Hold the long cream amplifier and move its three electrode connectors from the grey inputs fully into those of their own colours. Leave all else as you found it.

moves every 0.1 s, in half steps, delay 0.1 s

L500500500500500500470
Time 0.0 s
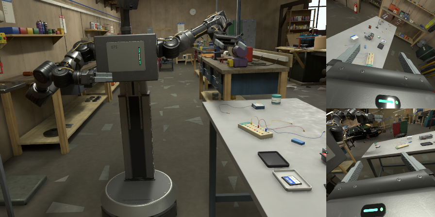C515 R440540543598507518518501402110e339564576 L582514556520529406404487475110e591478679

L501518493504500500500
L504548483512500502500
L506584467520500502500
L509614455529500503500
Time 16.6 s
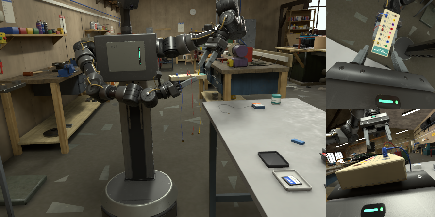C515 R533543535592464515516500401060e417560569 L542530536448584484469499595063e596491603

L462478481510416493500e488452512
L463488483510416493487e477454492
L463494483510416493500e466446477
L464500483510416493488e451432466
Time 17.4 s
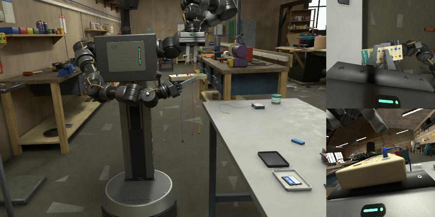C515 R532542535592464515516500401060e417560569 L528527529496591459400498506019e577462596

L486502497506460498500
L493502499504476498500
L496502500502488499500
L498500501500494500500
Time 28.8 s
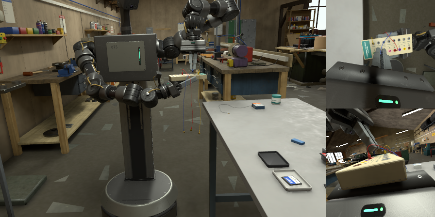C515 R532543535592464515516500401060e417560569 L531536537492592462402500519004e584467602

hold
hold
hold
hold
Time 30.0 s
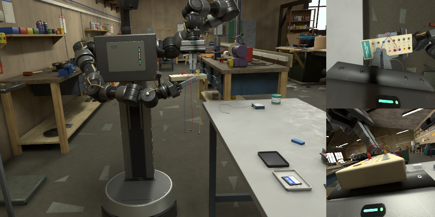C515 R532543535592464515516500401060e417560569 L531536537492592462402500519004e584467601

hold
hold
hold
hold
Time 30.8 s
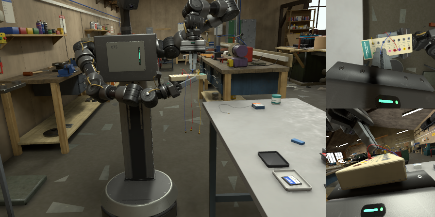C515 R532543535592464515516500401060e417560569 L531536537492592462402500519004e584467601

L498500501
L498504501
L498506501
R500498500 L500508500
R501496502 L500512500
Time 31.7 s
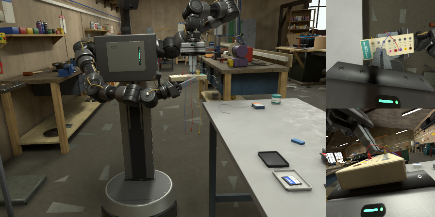C515 R532543535592464514516500401060e417560569 L531538537492592461402500519004e584469601

hold
R503486501
L500512500
hold
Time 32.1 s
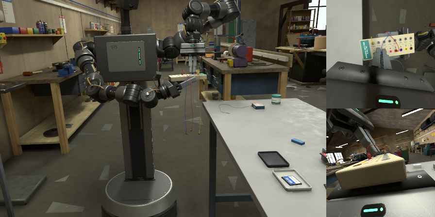C515 R532543535592464514516500401060e417560569 L531538537492592461402500519004e584469601

hold
hold
hold
R502494504501500497500 L501506502
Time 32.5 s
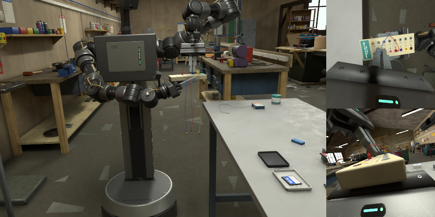C515 R532543535592464514516500401060e417560569 L531538537492592461402500519004e584469601

R501498502500500500500 L501500502502500499510
hold
hold
hold
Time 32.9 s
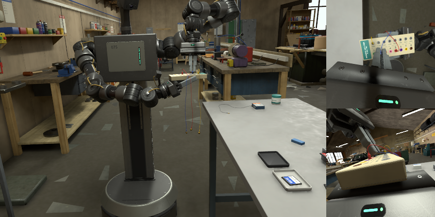C515 R533542535592463515516500401060e417560569 L531538537493592462402500519013e584469601

L497498499
L498482501e494486507
L500464500e492478512
L502450499500496500500
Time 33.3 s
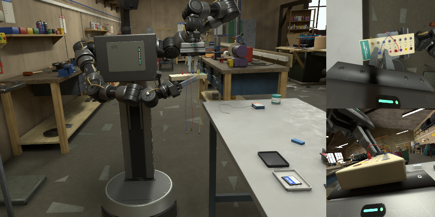C515 R533542535592463514516500401060e418560569 L531537537493592462402500519014e584468601

L505450496500490500500
L511462485500478500500
L518478475500468500500
L521496474500462500500
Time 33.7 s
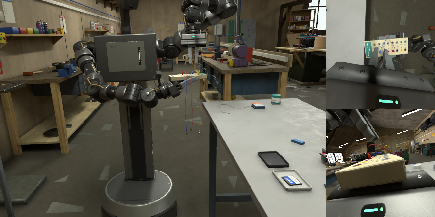C515 R533542535592464514516500401060e417560569 L533528535496592461400500508014e580462602

L522510475499462498500
L516528482499470498500
L509544490500482500500e493508479
L505546496
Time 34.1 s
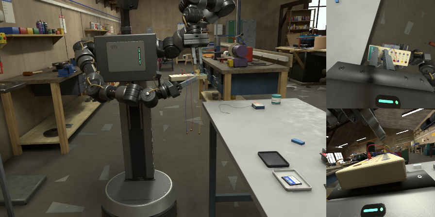C515 R532542535592464514516500401060e417560569 L537531530506592462401500485014e577462597

L502538499
L500522500
L499512503
hold
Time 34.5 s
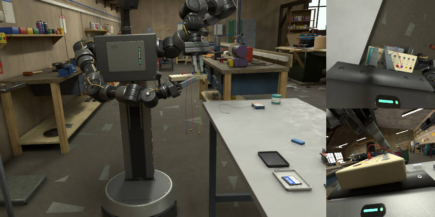C515 R533543535592464514516500401060e417560569 L537538530506592462401500484014e578464595

L498500501
hold
L500498500499500498486
hold
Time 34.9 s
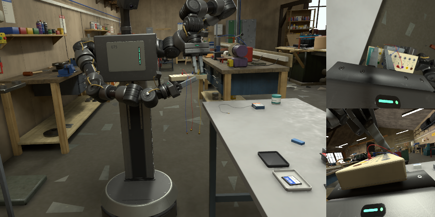C515 R533542535592464514516500401060e417560569 L537538530506592462401500484014e578464595

hold
L498500501
hold
hold
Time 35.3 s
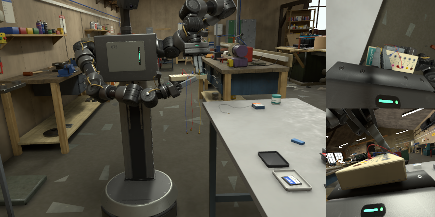C515 R532543535592464514516500401060e417560569 L537538530507592461401500484004e578464595

hold
hold
hold
hold
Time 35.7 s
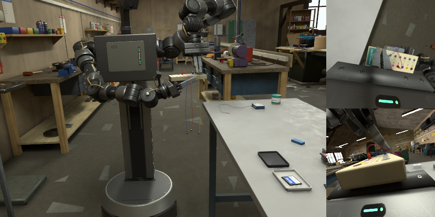C515 R532543535592464514516500401060e417560569 L537538530507592461401500484004e578464595

L500494500
L500488500
L500478500
L496470502
R498506501 L488456503
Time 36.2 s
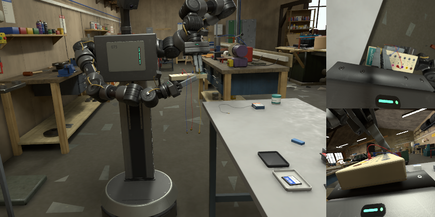C515 R533542535592463514515500401060e418560569 L537536530507592461401500484004e577463596

L474454505
L447462507
L420478510e444460480
L401496513e433462470
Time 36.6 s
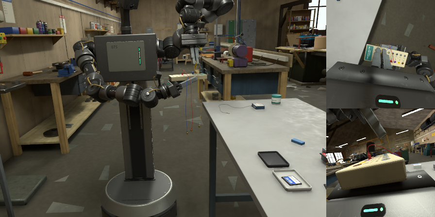C515 R533543535592464514516500401060e417560569 L530528531507592461401500484004e570456595

L404510515e435472465
L429530511e454490463
L459544506e473506466
L484540503501500502500e491510478
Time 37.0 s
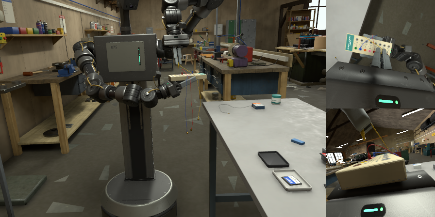C515 R532542535592463514516500401060e417560569 L514530533507592461401501484004e561453589

L496524502e499510487
hold
hold
hold
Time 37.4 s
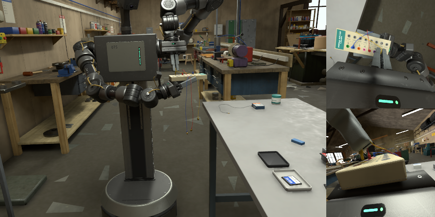C515 R533543535592464514516500401060e417560569 L512535533507592462401500484004e560454586

L500500500
hold
hold
hold
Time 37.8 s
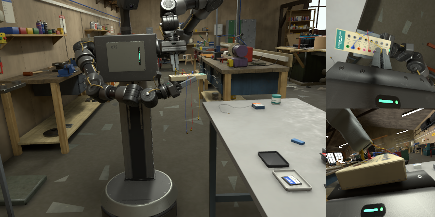C515 R533543535592464514516500401060e417560569 L512535533507592462401500484004e560454586

hold
hold
hold
hold
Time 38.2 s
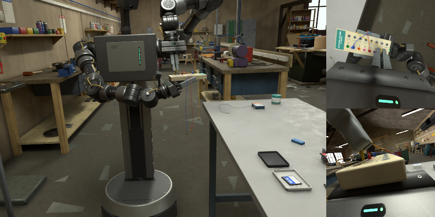C515 R532543535592464514516500401060e417560569 L512535533507592461401500484004e560454586

hold
L499502503
L499504503
R500498500498500501500 L498506501
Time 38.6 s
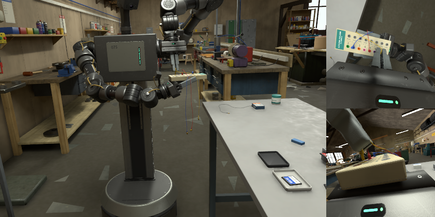C515 R532543535592464514516500401060e417560569 L512536533507592461401500484004e560454586

R501498502499500503500 L498508501
R501496502500500504500 L498512501
R501494502 L498516501
R503490501500500506500 L500518500
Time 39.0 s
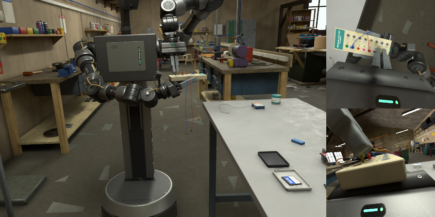C515 R532543535592465514516500401060e417560568 L512537533507592461401500484004e560455585

L501520502
R504490500500500506500 L501518502
hold
R503490501
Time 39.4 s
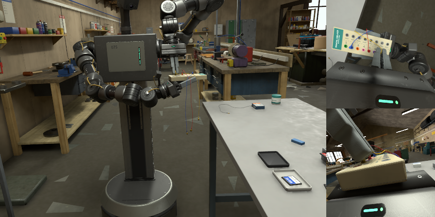C515 R532543535593465514516501401060e417560568 L512538533507592461401500484004e560456585

hold
L500514500
R503494501500500504500 L500510500
R501496502500500500500 L500504500
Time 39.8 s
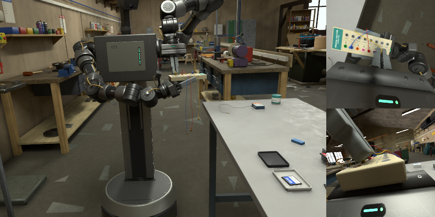C515 R532542535592465514516501401060e417560568 L512538534507592461401500484004e560456585

R500500500500500500500 L501502502502500499510
hold
hold
R497506499500500500500
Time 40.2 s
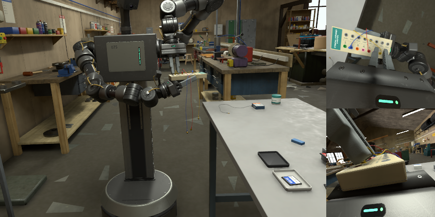C515 R532542535592464515516500401060e417560568 L512538534507592462401501484014e560456584

L500490500
R500502500 L500470500
R501500502 L504450500499506503505
L512438502497518503500e529486544
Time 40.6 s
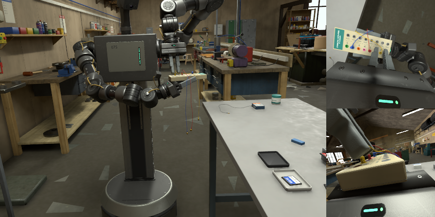C515 R532543535592464515516500401060e417560568 L512535533507592462401500484014e561454587

L527448502495538504517e562508554
L544472501493562503500e596542562
L556492500492578506513e614574565
L560498503490584507500e608584565
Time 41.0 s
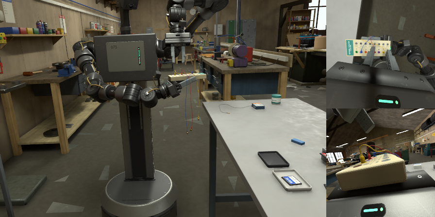C515 R532542535592464515516500401060e417560569 L518526534491591459401498516038e578461599

L558498504490584507511
L555500507490584507500
L556506509492584506512
L558518508490586507500
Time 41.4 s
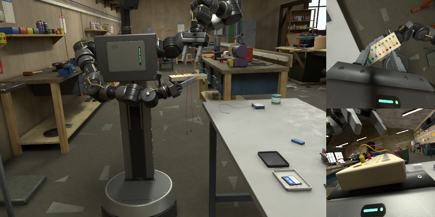C515 R532543535592464515516500401060e417560569 L530526535464587466427496568062e593477609

L553526508490578507508
L547530508492564506500
L535524507494550502504
L526520506496540502500
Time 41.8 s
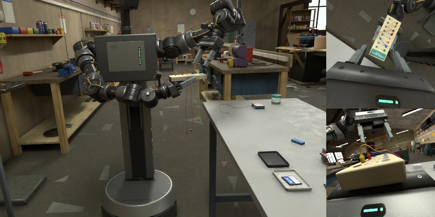C515 R533543535592464515516500401060e417560569 L541532536447583484469499595080e595482609

L510520504496526502500
L494526500498512501500
L482532499
L479534496
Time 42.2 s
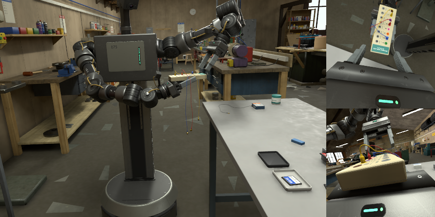C515 R532543535592464515516500401060e417560569 L543537537444582491484500599080e594483606

L481530497499500498494e505524491
L487522499
L494512500500500500490
L498506501
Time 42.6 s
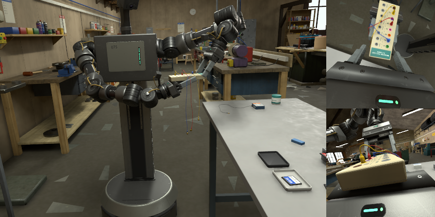C515 R532543535592464515516500401060e417560569 L539542536445583491485500599070e595486605

L498502501500500500475
L498500501
hold
hold
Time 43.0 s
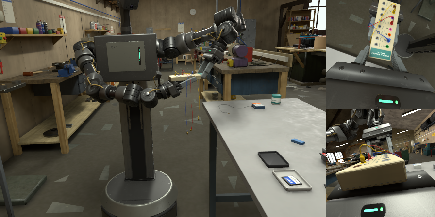C515 R532543535592464515516500401060e417560569 L539543536445583491485500599060e595487604

hold
hold
hold
R501498502500500500510
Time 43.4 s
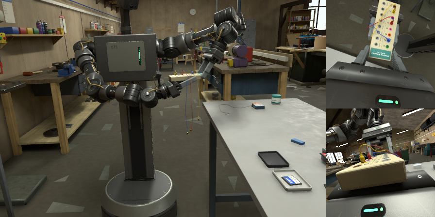C515 R532543535592464515516500401060e417560569 L539543536445583491485500599060e595486604

hold
hold
hold
R498506501
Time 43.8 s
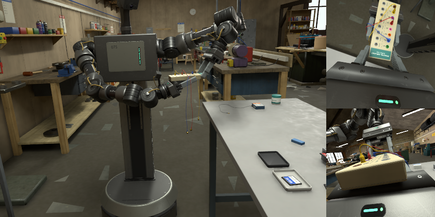C515 R532542535592463515516500401070e417560569 L539543536444583491485500599060e595486604

R497516499498500501500
R494530500497500499500 L497498499500498500500
R486540502 L499498498499494503500
R466542512 L500498496496490506500
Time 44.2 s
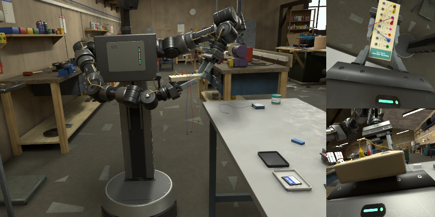C515 R532547535592463515516499401070e417562569 L539543536445583491484500599060e595487605

R439534526 L500496494495484509500
R416522531 L501494491494476511500
R400508529e399562517 L502494488493470514500
R402496520e409546515 L505494487489466515500
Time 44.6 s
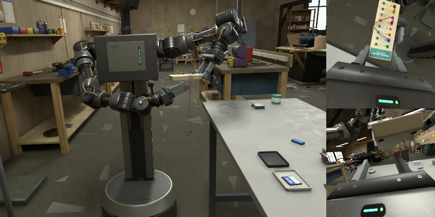C515 R519553540592463515516499401070e400574572 L540542534442579480470502595060e599492610

R413490511e420530510 L512494486489464515500
R432488503e439516504 L516494487489464515500
R454490500 L518494486491464515500
R475494498 L520494485490464513500
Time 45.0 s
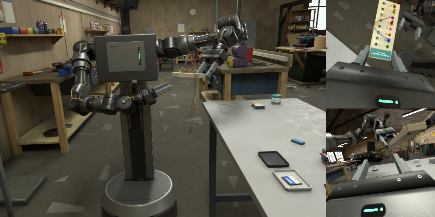C515 R504552542592464515516499401070e389578574 L541542532442572463450504586060e603499617

R489498500 L523494484490464513500
L531496485490462513500
L533496486490462513500
L536494487489462511500
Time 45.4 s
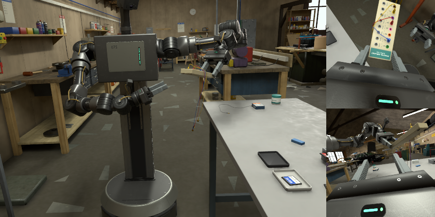C515 R501551542592463515516499401070e386578574 L547541528449564442426503568060e606508627

L538494486491462508500
L541496485492462508500
L546496485492462508500
L548496486492462508500
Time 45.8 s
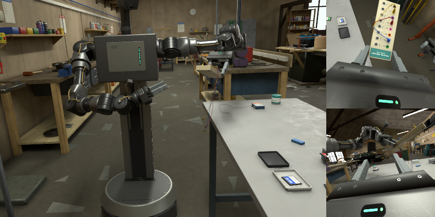C515 R501551542592463515516499401070e386578574 L554540525462558428412502548060e606511631

L554498488493460505500
L558498488493460503500
L569496488494460502500
L581496487494462502500
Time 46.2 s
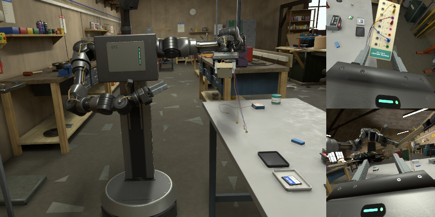C515 R501551542592463515516499401070e386578574 L567540522484553416402500519060e607514634

L597498487496460502500
L608500489496460500500
L617498489496462500500
L622500492497464499500
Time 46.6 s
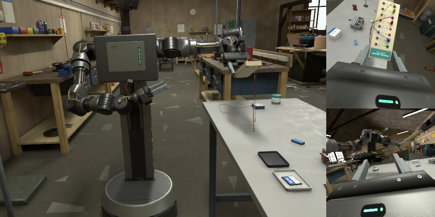C515 R501551542592463515516499401070e386578574 L587540519507550414400499491060e607515635

L622500492497468499500
L618506498499476498500
Re502500499 L614520508504486498500e501518513
L603542522508494499500
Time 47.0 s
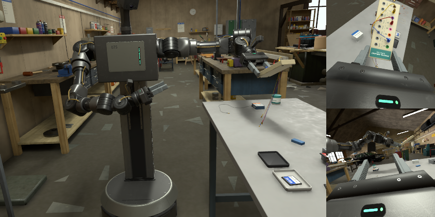C515 R501551542592463515516499401070e386578574 L611541518524550417404499472060e607516637

L585562531510498502500
L565586535514500503500
L546600531518500506500
L513606521520500507500
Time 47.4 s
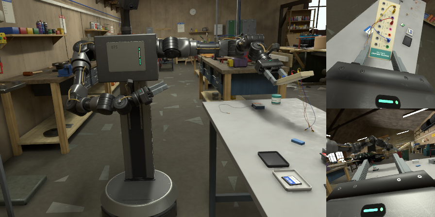C515 R501551542592463515516499401070e386578574 L627553523524557421404500471060e607520640

L473604509523500508500
L439598504525500509500
L420588501527500508500
L410580499525500507500
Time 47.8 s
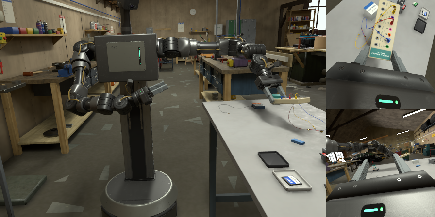C515 R501551542592463515516499401070e386578574 L622577526520572433404499470060e607516632

L405574497520500507500
L407566496515500505500
L415550495510502504500e492498449
L428536494
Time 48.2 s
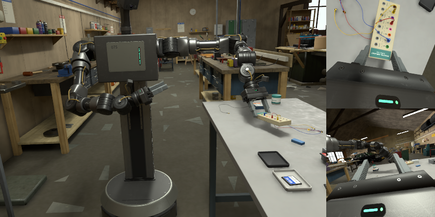C515 R501551542592463515516499401070e386579574 L604592525517581444405500470060e605513620

L439526493503500501500
L449518491503500501500
L458512494
L474508496
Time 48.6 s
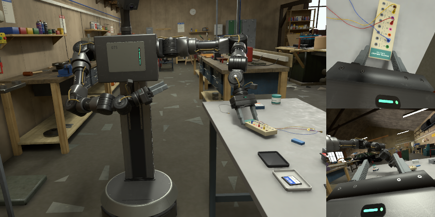C515 R501551542592463515516499401070e386579574 L592597524516583447404499470060e603513613

L488508498
L498508501e502512504
L501506502
L501504502497500499500
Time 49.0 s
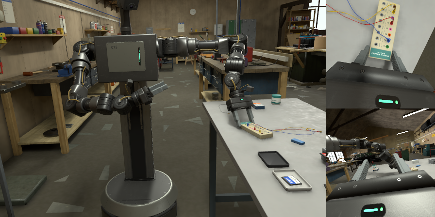C515 R501551542592463515516499401070e386578574 L589599523516583446404499471060e602514612

hold
hold
hold
hold
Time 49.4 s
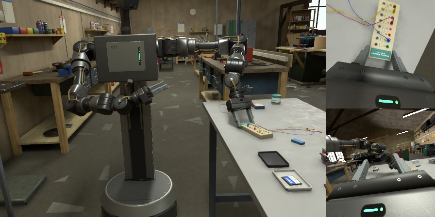C515 R501551542592463515516499401070e386578574 L590600523516582446404500471060e602515612

hold
L500500500501500502520
hold
hold
